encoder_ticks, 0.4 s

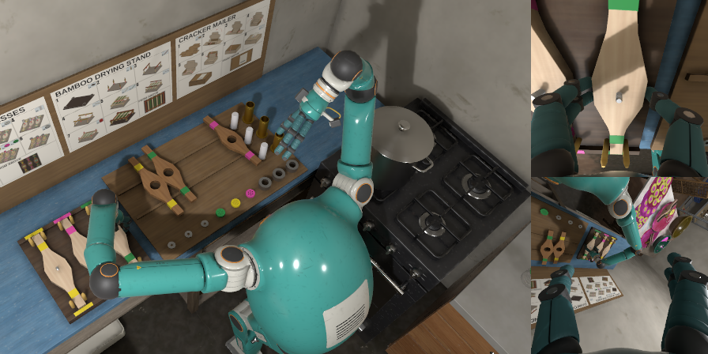R joints 169 53 -50 79 -37 93 154, 182 37 636, 0 67 -75, -64 58 51, 126, tips 0 -75 146, 12 74 147, -12 74 147. L joints 97 95 -84 103 -82 73 -58, 475 411 35, 0 0 -100, 4 -100 0, 69, tips 0 43 146, 12 -43 146, -12 -43 147. Torso joints 398. Base. Camera -300 628 1600, 36 -42 -83, -61 -78 13
3974,2647,1473,2946,1632,3105,3801,126,0,-75,146,12,74,147,-12,74,147,3154,3130,1096,3225,1115,2880,1386,69,0,43,146,12,-43,146,-12,-43,147,398,0,0,2048

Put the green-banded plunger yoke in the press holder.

3974,2647,1474,2946,1632,3105,3801,126,0,-75,146,12,74,147,-12,74,147,3159,3133,1101,3226,1120,2889,1385,76,0,45,146,12,-47,146,-12,-47,147,398,0,0,2048
